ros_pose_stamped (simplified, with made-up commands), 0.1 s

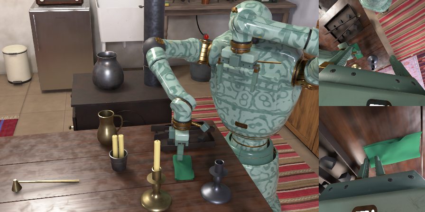R 574 -91 13, 5 2 -100, 84 54 5, 17. L 457 46 300, 0 0 -100, 0 100 0, 110. Camera 1513 426 776, -74 -49 -46, -56 83 2
right_pose: {position: {x: 0.5745, y: -0.0905, z: 0.0131}, orientation: {x: 0.478, y: 0.878, z: 0.020, w: 0.018}}
right_gripper: {position: 0.0174}
left_pose: {position: {x: 0.4567, y: 0.0460, z: 0.3000}, orientation: {x: 0.002, y: -1.000, z: -0.001, w: 0.000}}
left_gripper: {position: 0.1100}

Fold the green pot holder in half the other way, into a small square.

right_pose: {position: {x: 0.5784, y: -0.0883, z: 0.0084}, orientation: {x: 0.478, y: 0.878, z: 0.019, w: 0.018}}
right_gripper: {position: 0.0114}
left_pose: {position: {x: 0.4573, y: 0.0455, z: 0.3000}, orientation: {x: 0.001, y: -1.000, z: -0.001, w: 0.001}}
